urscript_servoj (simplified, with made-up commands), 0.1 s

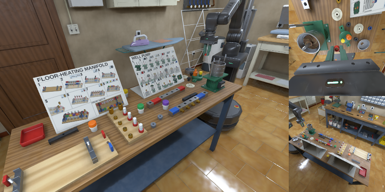R joints -5 40 74 0 66 15, 609 -21 1013, 0 0 -100, -18 -98 0, 18. Torso joints 486. Base. Camera 1655 383 1297, -59 -61 -52, -70 71 -4
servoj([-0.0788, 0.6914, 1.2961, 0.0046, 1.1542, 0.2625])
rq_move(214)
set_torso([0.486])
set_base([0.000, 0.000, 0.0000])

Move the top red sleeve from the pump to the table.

servoj([-0.0073, 0.7155, 1.3594, -0.0006, 1.0675, 0.1935])
rq_move(254)
